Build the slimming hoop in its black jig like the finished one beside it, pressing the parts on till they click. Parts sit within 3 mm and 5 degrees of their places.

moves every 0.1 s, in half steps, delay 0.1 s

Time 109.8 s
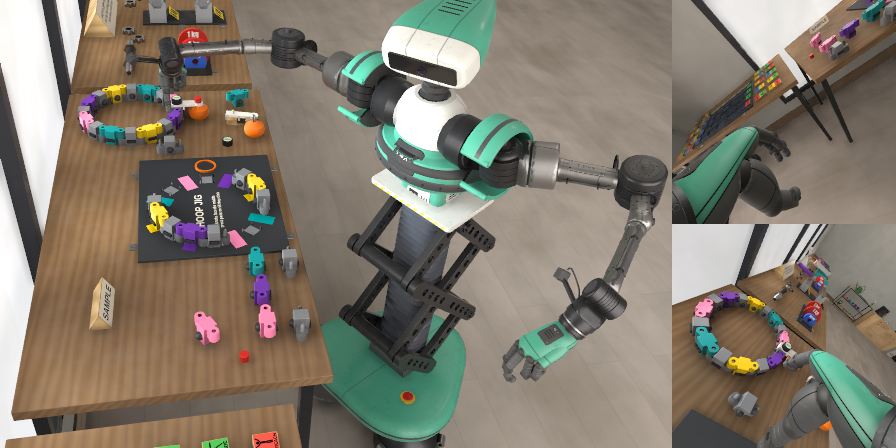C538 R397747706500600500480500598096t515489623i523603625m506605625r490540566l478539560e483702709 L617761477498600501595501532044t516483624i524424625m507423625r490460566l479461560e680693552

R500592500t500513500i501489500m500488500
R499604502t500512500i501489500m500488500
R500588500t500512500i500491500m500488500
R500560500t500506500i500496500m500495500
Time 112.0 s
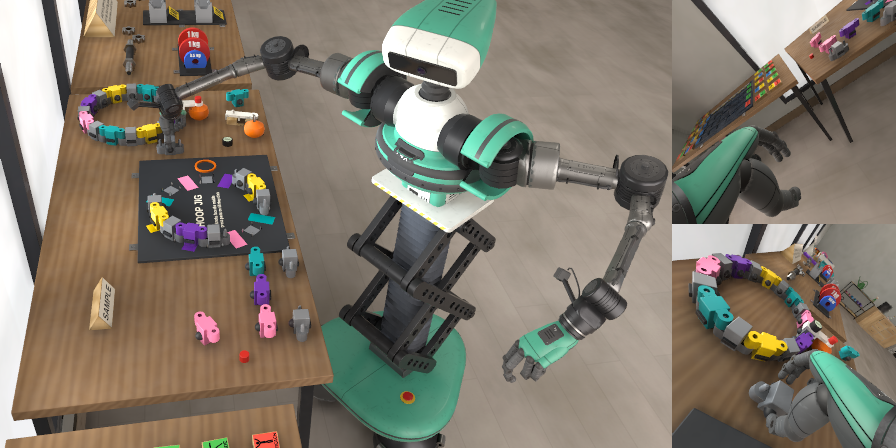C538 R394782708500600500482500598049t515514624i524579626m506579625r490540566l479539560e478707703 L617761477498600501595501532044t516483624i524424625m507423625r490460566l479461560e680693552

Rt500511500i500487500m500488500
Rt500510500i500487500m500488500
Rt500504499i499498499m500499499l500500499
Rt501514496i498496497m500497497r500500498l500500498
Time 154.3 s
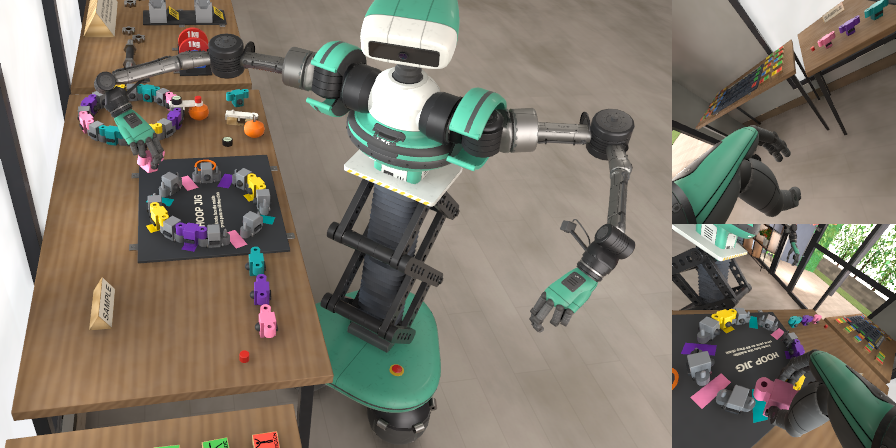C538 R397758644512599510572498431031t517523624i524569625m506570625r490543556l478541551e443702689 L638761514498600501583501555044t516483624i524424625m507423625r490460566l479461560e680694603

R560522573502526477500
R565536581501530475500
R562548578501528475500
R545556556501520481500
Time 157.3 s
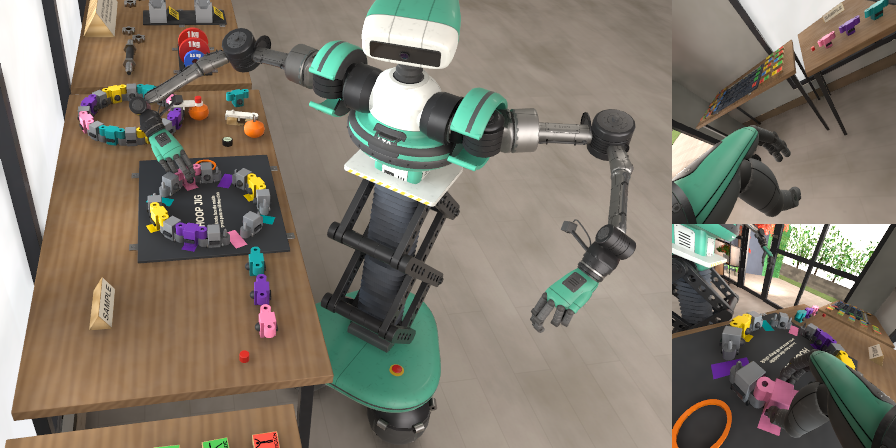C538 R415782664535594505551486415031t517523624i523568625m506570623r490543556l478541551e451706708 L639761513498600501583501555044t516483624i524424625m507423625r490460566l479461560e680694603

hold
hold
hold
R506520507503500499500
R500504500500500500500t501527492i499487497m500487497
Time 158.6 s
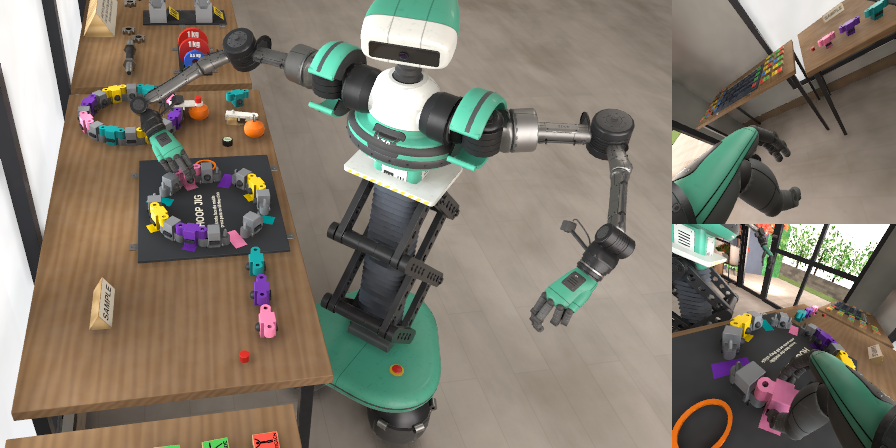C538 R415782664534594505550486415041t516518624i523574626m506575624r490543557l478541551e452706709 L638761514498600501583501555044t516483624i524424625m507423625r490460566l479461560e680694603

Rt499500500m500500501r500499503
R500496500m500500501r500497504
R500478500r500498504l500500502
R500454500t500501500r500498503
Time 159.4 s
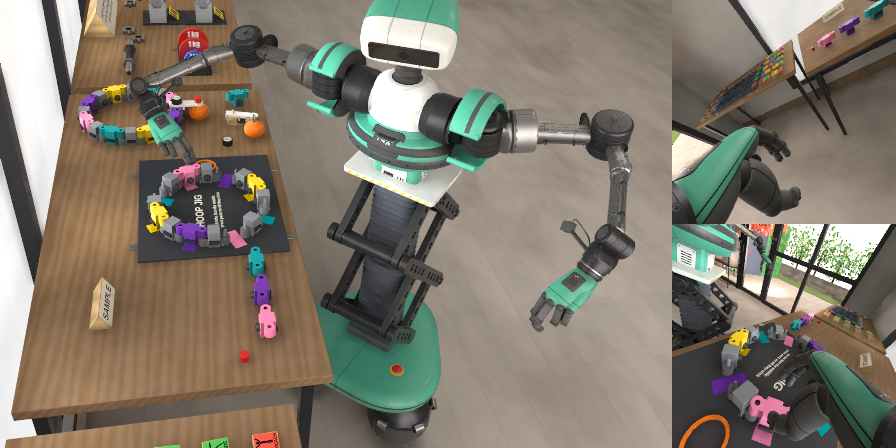C538 R415766664534594504550486415044t515517624i524576626m506576625r490540565l478539558e455705714 L638761514498600501583501555044t516483624i524424625m507423625r490460566l479461560e680694603

R500472500e503498503
R500492500e501500498
Re500500500
hold
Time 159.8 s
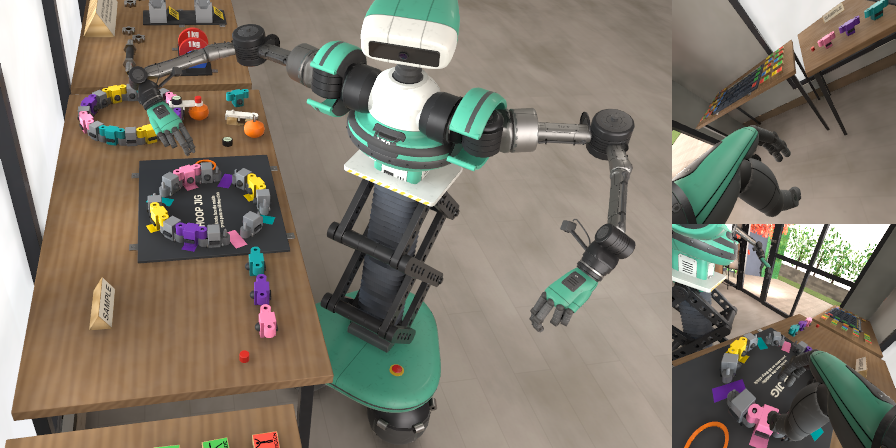C538 R415760664534594504550486415044t515517624i524576626m506576625r490540566l478539559e456705716 L638761514498600501583501555044t516483624i524424625m507423625r490460566l479461560e680694603

B500500499
B498502490
B494506473
B490510455
B487512443
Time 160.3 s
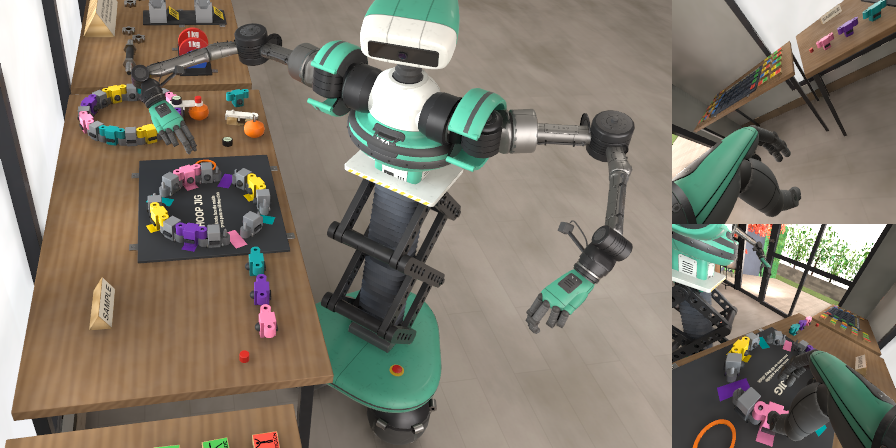C538 R417761669535594503547486413044t515517624i524576626m506576625r490540566l478539559e460705720 L635761511498600501585501552044t516483624i524424625m507423625r490460566l479461560e679694599

B486513439
B487513442
B490510453
B494506470
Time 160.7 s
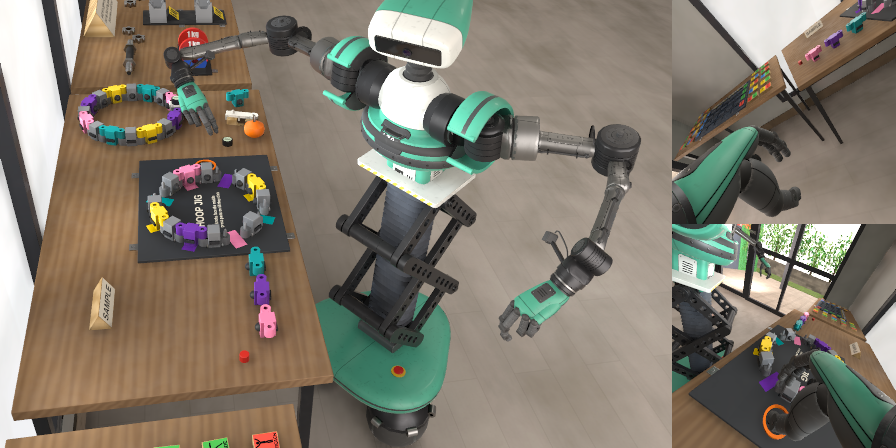C538 R431760697534594497532486406044t515517624i524576626m506576625r490540566l478539559e481705738 L618760504498600501593501537044t516483624i524424625m507423625r490460566l479461560e677694583

hold
hold
hold
hold
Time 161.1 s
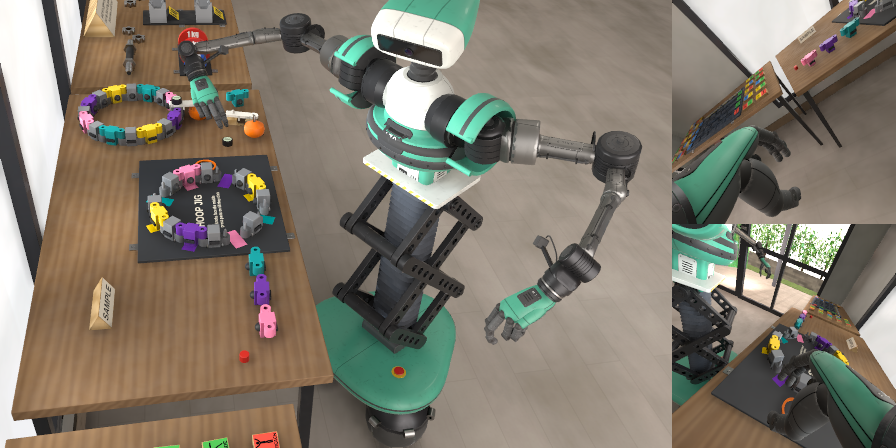C538 R435761704534594495527486405044t515517624i524576626m506576625r490540566l478539559e488705743 L612761501498600501595501532044t516483624i524424625m507423625r490460566l479461560e675694577

hold
R510500474501510503500t500499500i500501500m500501500
R519502445500522504500t500496500i500504500m500504500
R530504417502532507500
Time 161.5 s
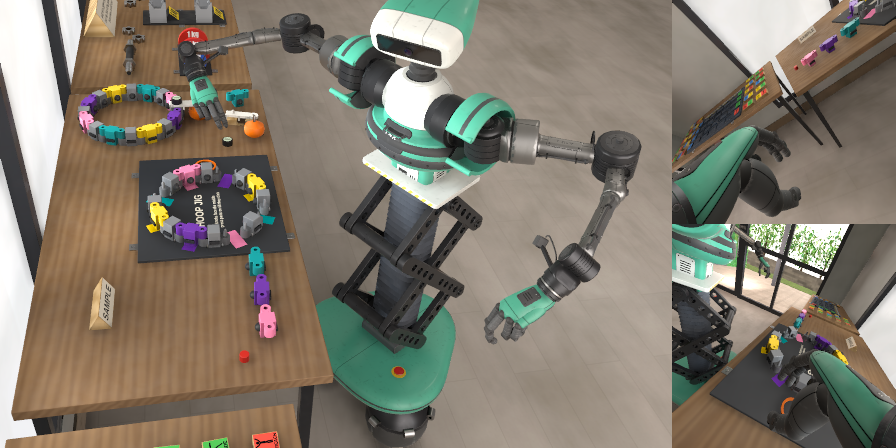C538 R436761700533594494522486403045t515517624i524577626m506577625r490540566l478539559e491705746 L612761502498600501595501532044t516483624i524424625m507423625r490460566l479461560e675694577

R538506399502540507500
R541508385503546508500
R542506381503548510500e541502521
R542506381505548510500
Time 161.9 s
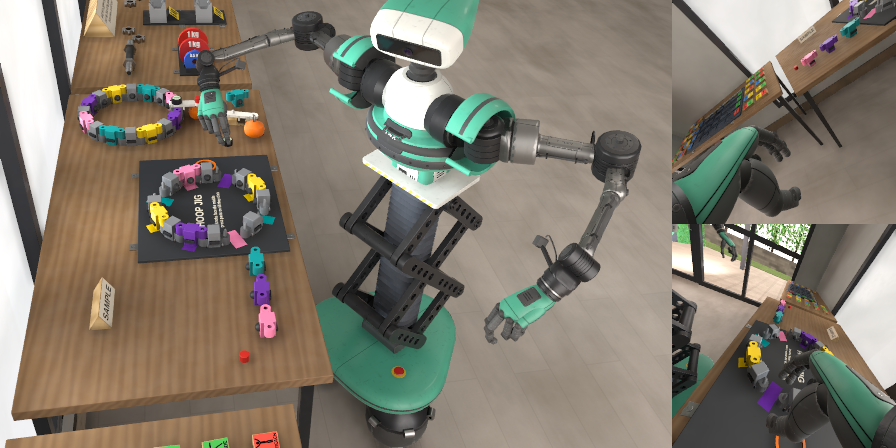C538 R442762682526596489499489401052t515513624i524580626m506580625r490540566l478539559e498704750 L612761502498600501595501532044t516483624i524424625m507423625r490460566l479461560e675694577

R542508383505548509500
R539506391503544508500
R536506398503540508500
R534506404504538506500
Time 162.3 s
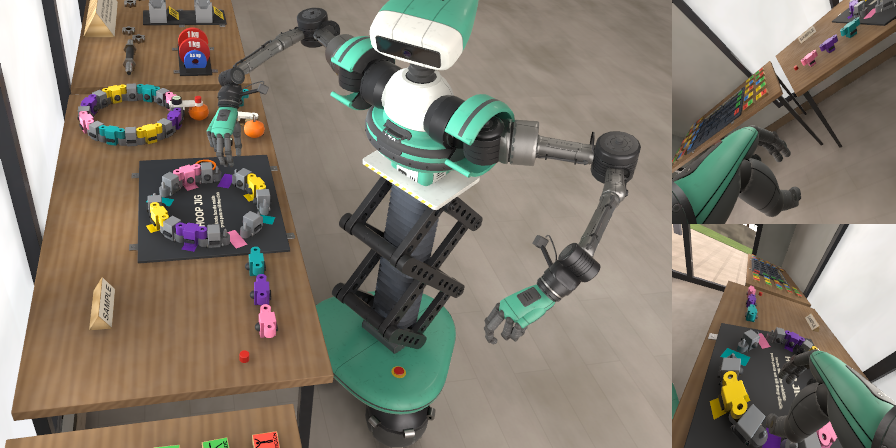C538 R450764657516598486467492406052t515513624i524580626m506580625r490540566l478539559e500702751 L612761501498600501595501532044t516483624i524424625m507423625r490460566l479461560e675694578

R535506406505536504500
R534506408505536504500
R534506404507538505500
R533506393508542507500
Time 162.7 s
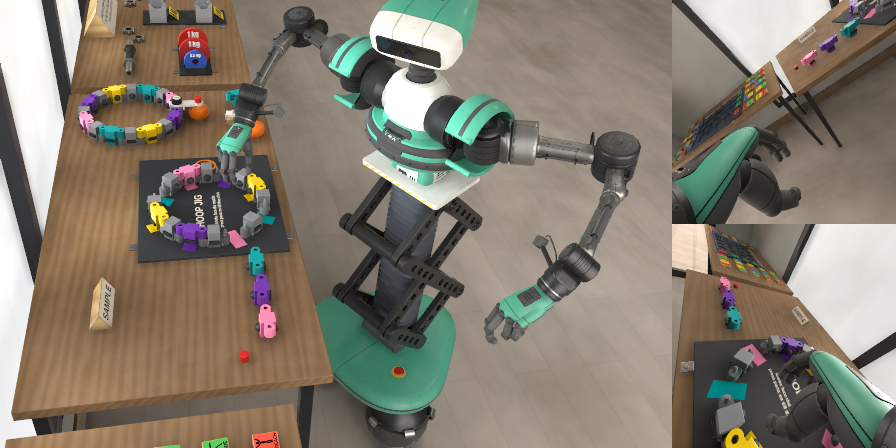C538 R457766638509599487444494418052t515513624i524580626m506580625r490540566l478539559e489701744 L612761502498600501595501532044t516483624i524424625m507423625r490460566l479461560e675694578

R535506385508546507500e386532363
R534506380509548506500
R534504380509548506500
R539510380510548502500
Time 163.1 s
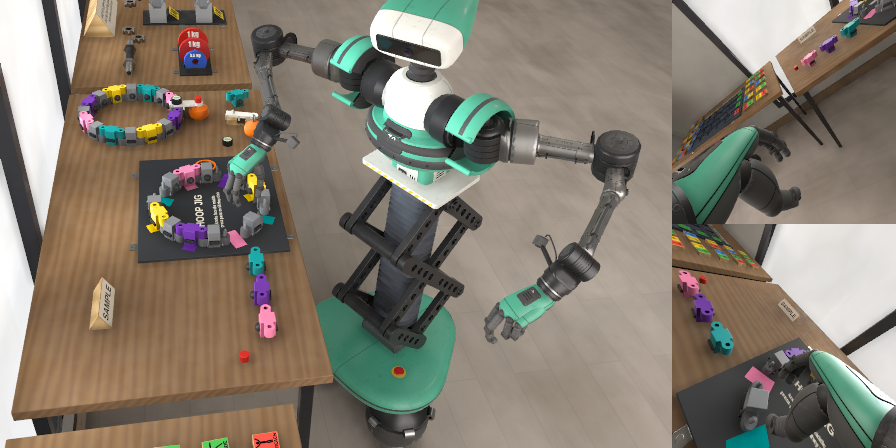C538 R464767614502600490421495439052t515513624i524580626m506580625r490540566l478539559e467707717 L612760502498600501595501532044t516483624i524424625m507423625r490460566l479461560e675694577

R539510380510548502500e475526295
R537512384510546502500e505522306
R532516407508536501500e522522352
R524526439504522500500e525520404
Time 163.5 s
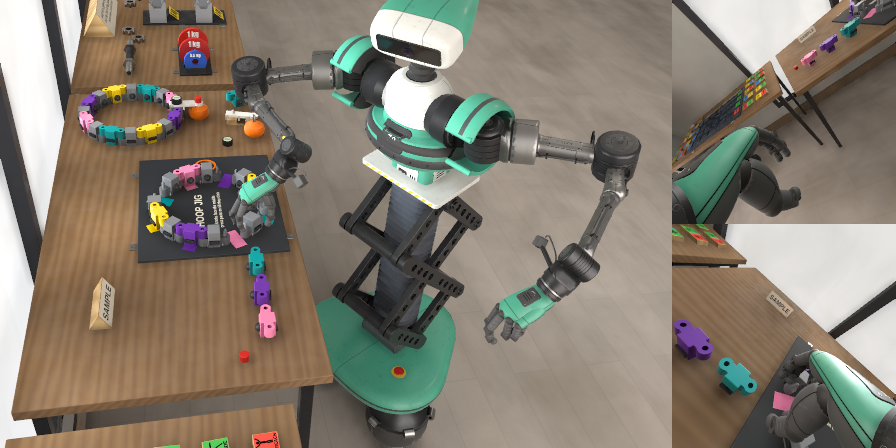C538 R472769586498600498404498473052t515513624i524580626m506580625r490540566l478539559e462715669 L612761501498600501595501532044t516483624i524424625m507423625r490460566l479461560e675694577

R512524470502512501500
R504510491
R501502498500500500500
R500500500
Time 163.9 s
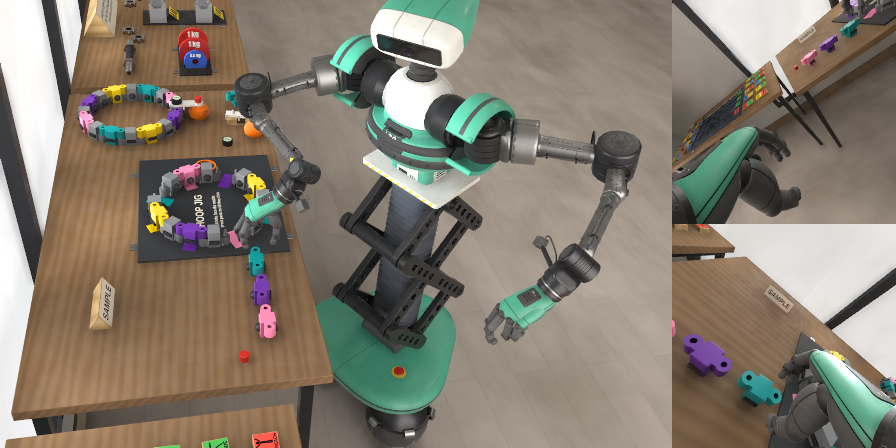C538 R475773580498600500402498481052t515513624i524580626m506580625r490540566l478539559e464716662 L612761501498600501595501532044t516483624i524424625m507423625r490460566l479461560e675694577

hold
hold
hold
R494516478501500498500
R490534460500502496500
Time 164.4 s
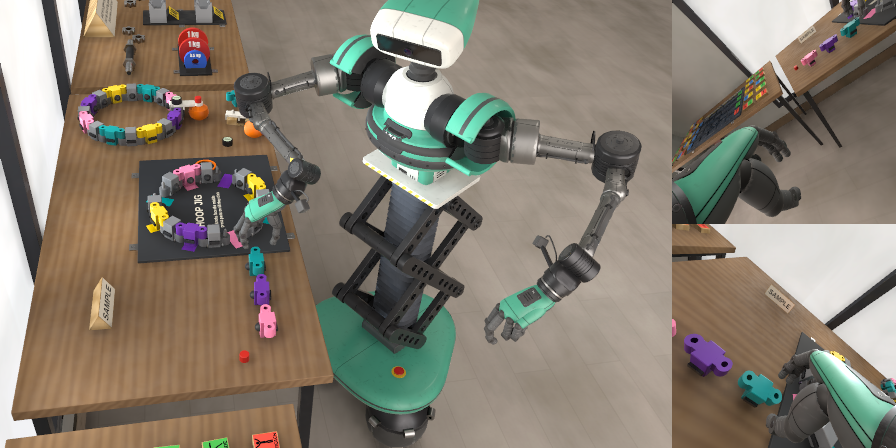C538 R474774579499600500402499481052t515513624i524580626m506580625r490540566l478539559e464717661 L612761502498600501595501532044t516483624i524424625m507423625r490460566l479461560e675694577

R493544463
R497540481
R498526495
hold
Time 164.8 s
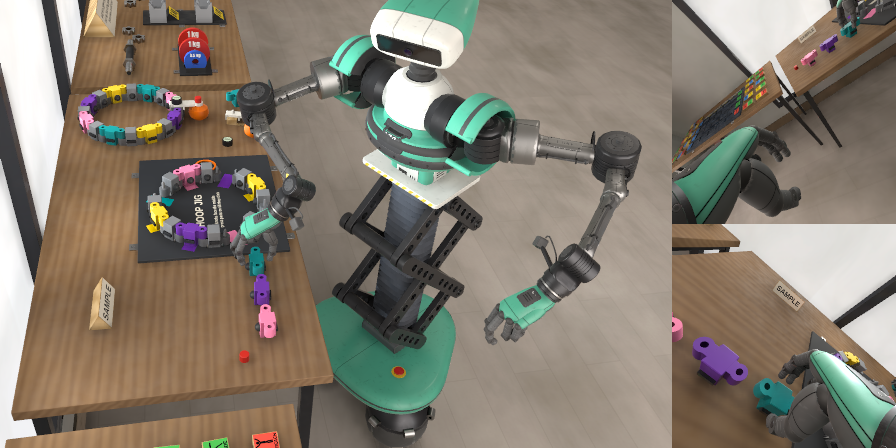C538 R473782574500600500402500481052t515513624i524580626m506580625r490540566l478539559e467721657 L612761501498600501595501532044t516483624i524424625m507423625r490460566l479461560e675694577

hold
Rt500504500i500497500m500497500
Rt500509500i500491500m500492500
Rt500513500i500488500m500488500
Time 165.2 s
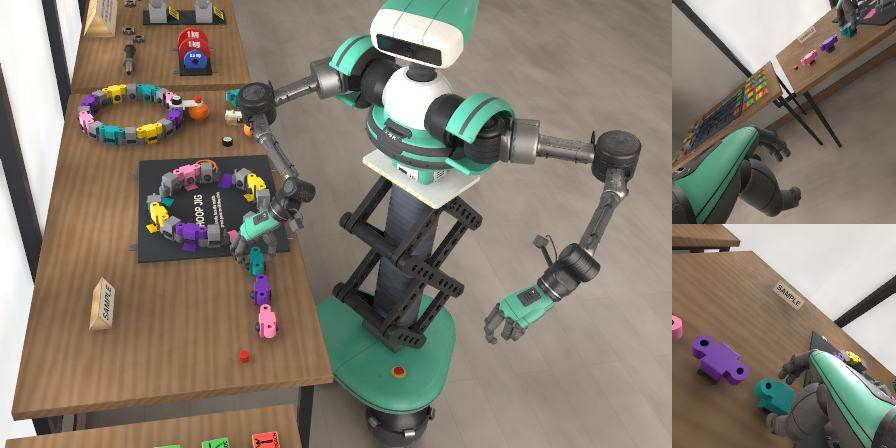C538 R473782574500600500402500481048t515515624i524578626m506578625r490540566l478539559e467721657 L612761501498600501595501532044t516483624i524424625m507423625r490460566l479461560e675694577

Rt500511500i500487500m500488500
Rt500510500i500488500m500488500
Rt500504499i499498499m500499499r500501500
Rt501514496i499496498m500497497r500501498l501501498
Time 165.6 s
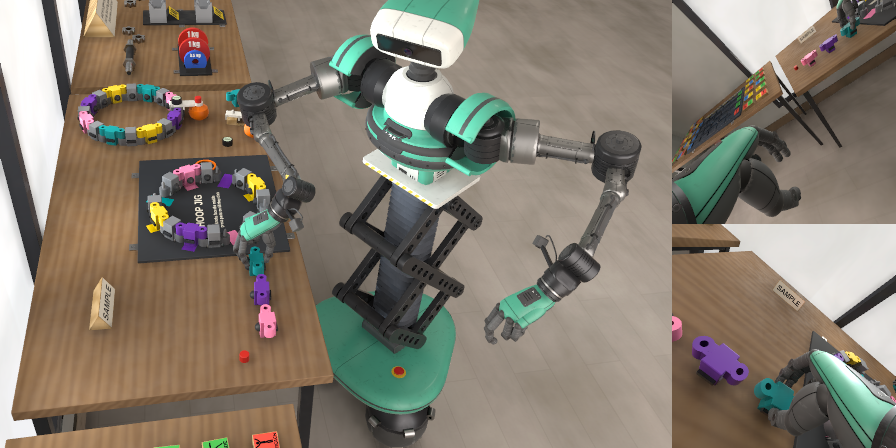C538 R473782574500600500402500481032t515521625i525567627m506568627r490540566l478539559e467721657 L612761502498600501595501532044t516483624i524424625m507423625r490460566l479461560e675694577

Rt502524493i498492497m499493496r500500497
Ri499489497m499490496r500500497l501500497
Rt502523494i498486497m499487496r500500497l500500498
Ri498486496r500500497l500500498
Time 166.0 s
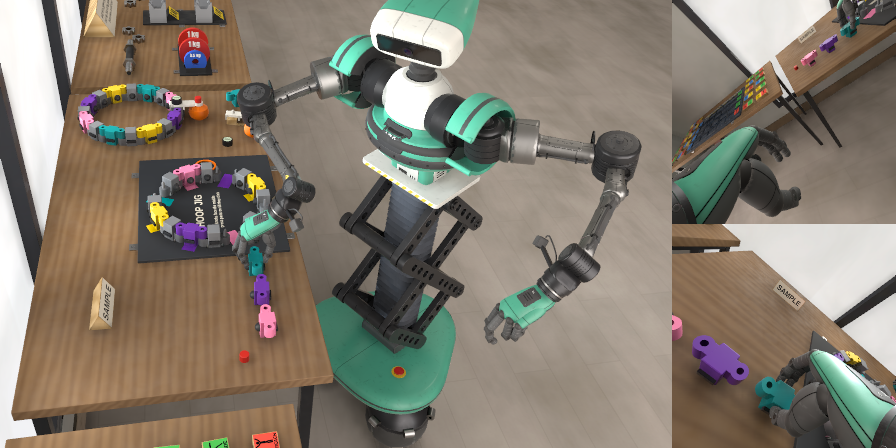C538 R473782574500600500402500481031t515524624i524569626m506570625r490540563l479540557e467721657 L612761501498600501595501532044t516483624i524424625m507423625r490460566l479461560e675694577

Rm500488496r500500497l500500498
Rt503524493r500500497l501501498
R500496500
R500478500t503524493i499488497r500501498l500501498
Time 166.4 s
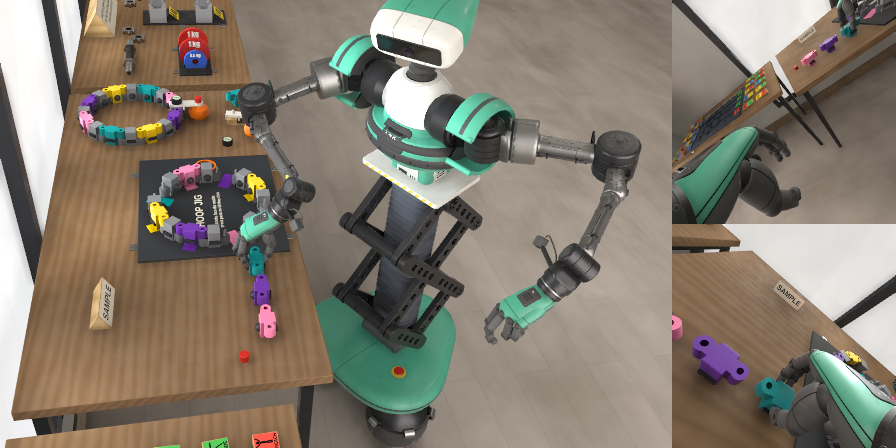C538 R473782574500600500402500481030t515523624i523568626m506569625r491540559l479540554e467721657 L612761501498600501595501532044t516483624i524424625m507423625r490460566l479461560e675694577

R501454503e493476502
R500426517500502500500e487464512
R500414539500508500500t502523493r499501499l500501498e483466528
R499432573500514500500e478474550
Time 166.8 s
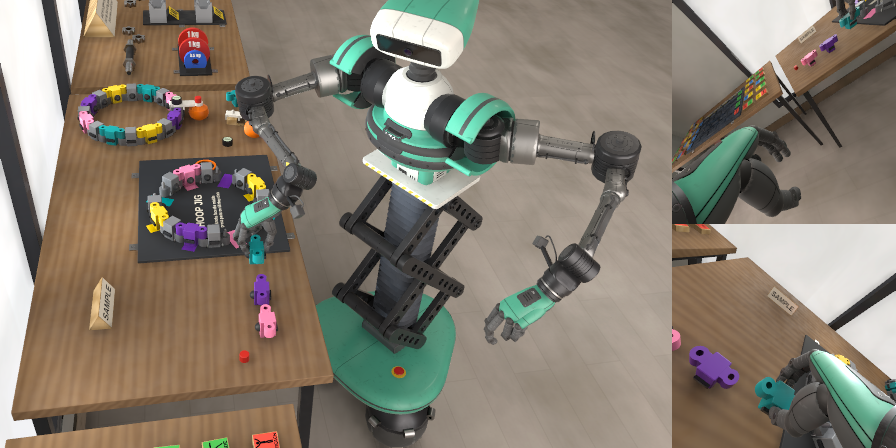C538 R473771576500600499402500483030t515523624i524569626m506569625r491541558l479541552e465717659 L612761501498600501595501532044t516483624i524424625m507423625r490460566l479461560e675694577

R499460601500520500500
R497484617500522500500r500501499
R496494621502524501500e483486586
R497500621503524499500e489476588
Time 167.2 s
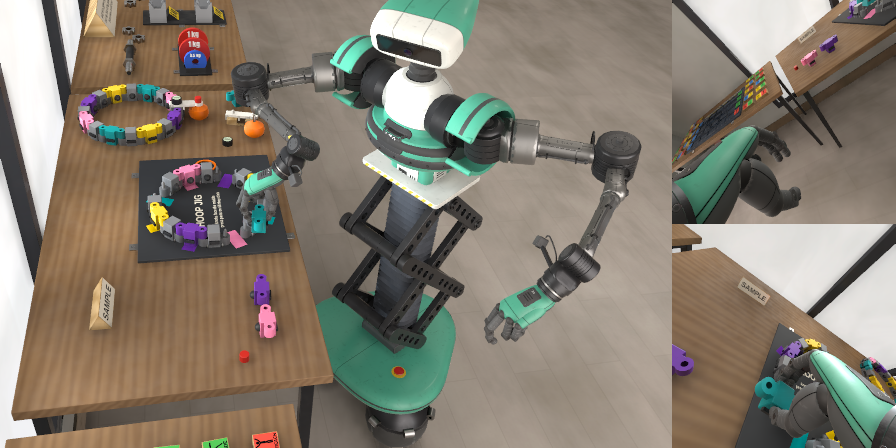C538 R473763597500600498400500496030t515523624i524569626m506569625r490542556l478542551e461713672 L612761501498600501595501532044t516483624i524424625m507423625r490460566l479461560e675694577

R498502620503524499500e496482593
R499512613500522500500e505496592
R498526603500522500500
R498540570503514499500
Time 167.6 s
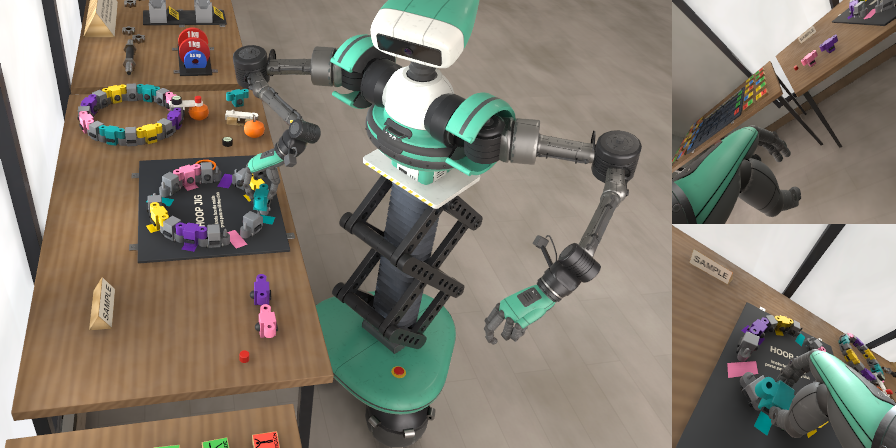C538 R472765621499600498401499513030t515523624i524569626m506569625r490542556l478542551e460710692 L612761502498600501595501532044t516483624i524424625m507423625r490460566l479461560e675694577

R500542532503506499500
R501530509
hold
hold
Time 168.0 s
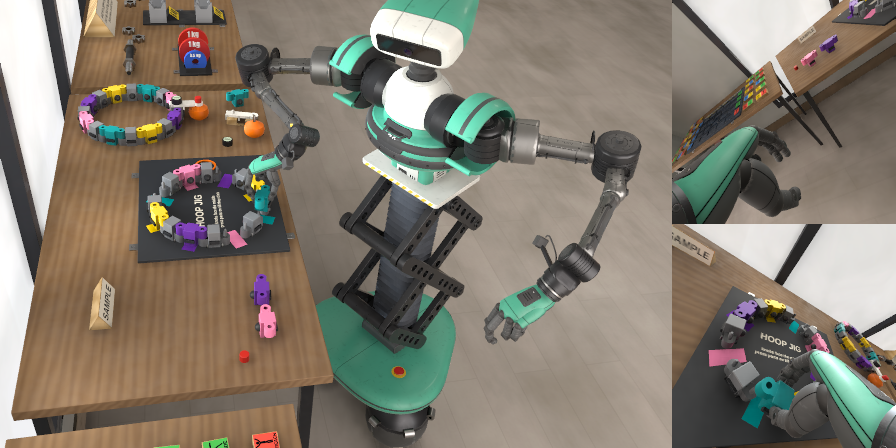C538 R472772627500600499402500517030t515523624i524569626m506569625r490542556l478542551e461713700 L612761501498600501595501532044t516483624i524424625m507423625r490460566l479461560e675694577

hold
hold
hold
hold
R498502495
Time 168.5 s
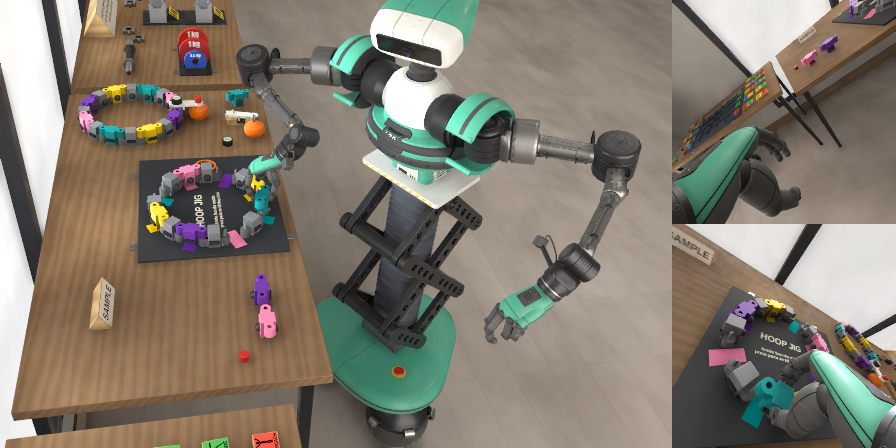C538 R472772627500600499402500517030t515523624i524569626m506569625r490542556l478542551e461713700 L612761502498600501595501532044t516483624i524424625m507423625r490460566l479461560e675694577

R495506491
R497512492
R499516497
R500518500
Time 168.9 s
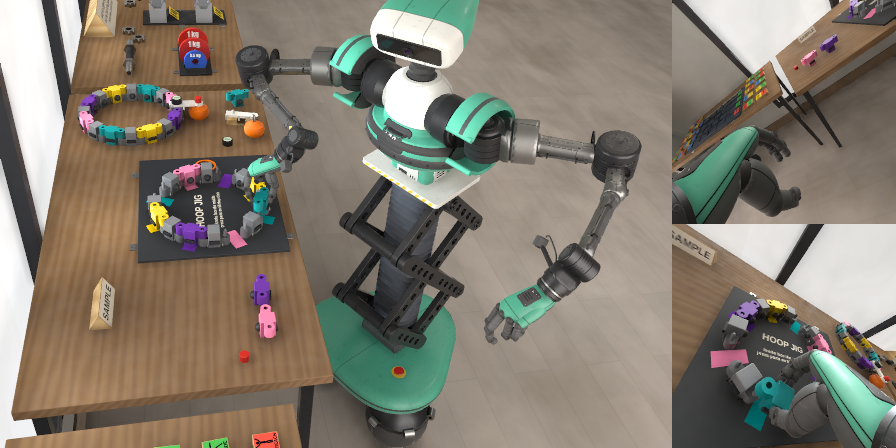C538 R472774626500600499401500517030t515523624i524569626m506569625r490542556l478542551e461713698 L612761502498600501595501532044t516483624i524424625m507423625r490460566l479461560e675694577

R499520502
hold
R500504500
hold
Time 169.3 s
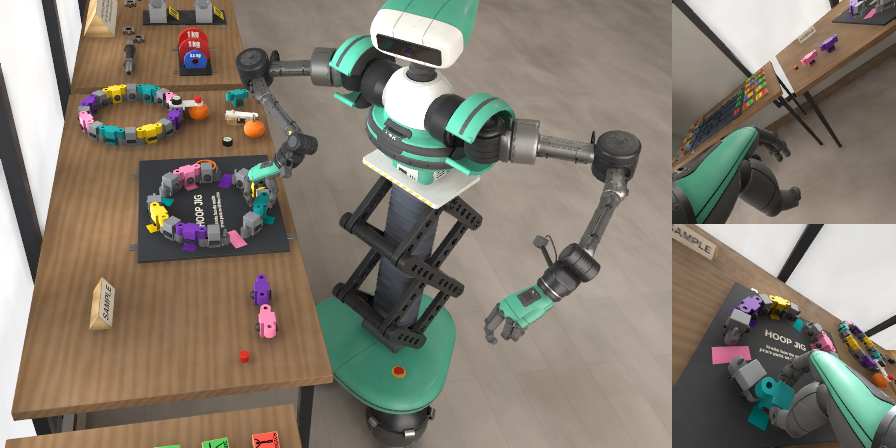C538 R471777626500600499401500517030t515523624i524569626m506569625r490542556l478542551e461715698 L612761502498600501595501532044t516483624i524424625m507423625r490460566l479461560e675694577

hold
R500508500t502528492i498485496m499487496r500501500
R500516500t503534488i498482495m499484494
R501520498t503535487i498481494
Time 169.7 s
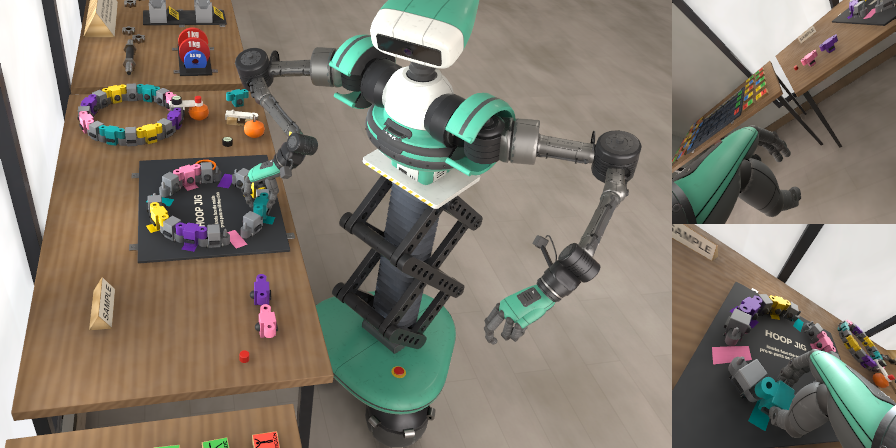C538 R471778626500600499401500517030t515523624i524569626m506569625r490543556l478542551e461715698 L612761501498600501595501532044t516483624i524424625m507423625r490460566l479461560e675694577

R500520494m500484493
R497520490
R496526488e498504482
R496534483
